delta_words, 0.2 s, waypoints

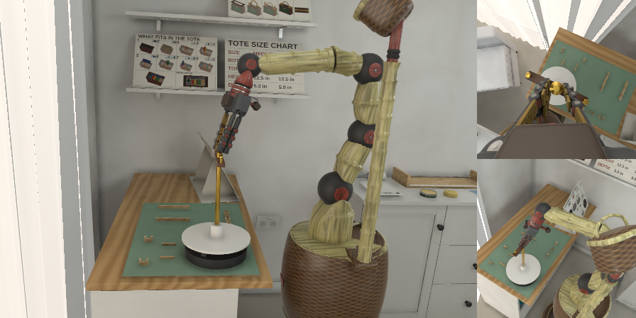R -42 310 1341, -29 94 -20, -56 0 83, 28. Camera 714, 1 26 97, 100 -5 0

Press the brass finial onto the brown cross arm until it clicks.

R right 0 open 32
